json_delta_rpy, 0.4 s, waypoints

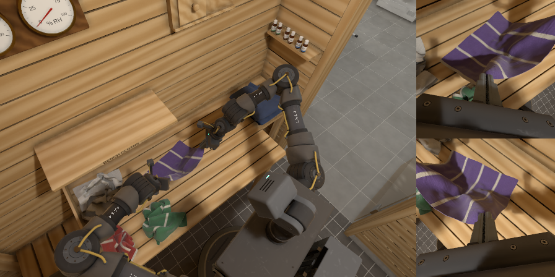R 510 -194 200, 36 31 -88, 67 -74 1, 2. L 529 61 199, 28 -39 -88, -81 -58 0, 3. Base. Camera 122 238 1189, 34 -41 -85, -75 -66 2

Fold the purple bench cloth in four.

{"right": {"position": {"x": -16.8, "y": -4.8, "z": 62.6}, "rotation": {"roll": -2.1, "pitch": 2.3, "yaw": 2.6}, "grip": 0.00}, "left": {"position": {"x": -17.4, "y": 0.1, "z": 62.8}, "rotation": {"roll": 2.5, "pitch": 1.9, "yaw": -1.1}, "grip": 0.01}}
